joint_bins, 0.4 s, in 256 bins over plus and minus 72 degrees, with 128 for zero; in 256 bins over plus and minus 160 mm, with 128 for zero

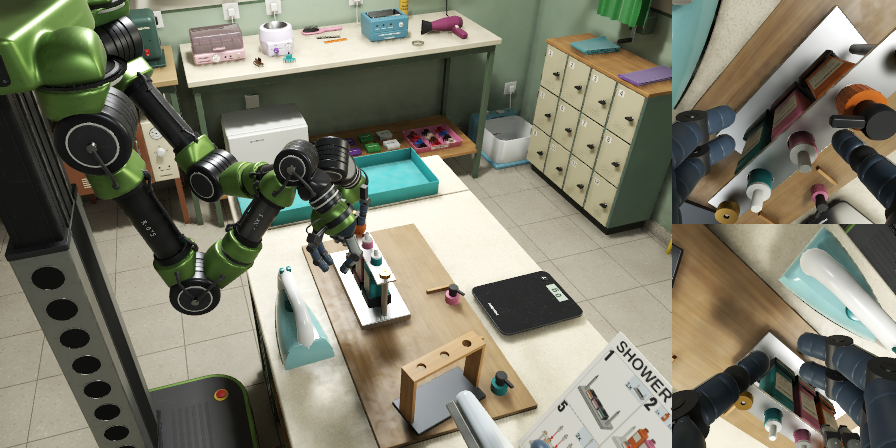R joints 6 9 136 -23 -108 -159, 460 -303 252, 0 0 -100, -75 66 0, 20, tips 0 -19 145, 12 18 147, -12 18 147. L joints -44 36 81 -42 -106 -114, 547 -133 201, 0 1 -100, 78 62 0, 69, tips 0 44 146, 12 -43 147, -12 -43 147. Torso joints 702. Base. Camera 236 -1160 1006, 21 78 -59, 96 -28 -3

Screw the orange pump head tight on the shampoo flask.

128 128 128 128 128 128 40 128 128 128 128 128 128 128 128 128 134 127 128 130 133 124 141 128 128 128 128 128 128 128 128 128 128 128 128 128
